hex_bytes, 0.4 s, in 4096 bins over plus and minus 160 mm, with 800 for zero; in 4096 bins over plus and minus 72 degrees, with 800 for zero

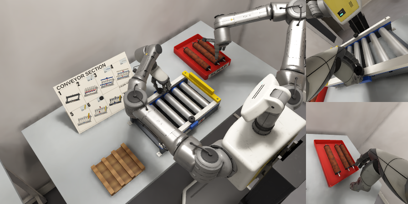R 329 1082 1101, 0 100 0, 35 0 94, 59, tips 12 13 134, 25 88 136, 7 88 136, -12 89 131. L 5 1190 926, 1 100 0, -83 1 56, 28, tips 15 -28 134, 25 -73 136, 6 -72 135, -11 -68 131. Base. Camera 1303, -2 82 58, 100 3 0

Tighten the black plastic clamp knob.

7FF7FF7FF8008008006F18008008008008008008008008008008008008007FE7FE80780286DE0C7FA7F87FC8008008007FE810803800800800800800800
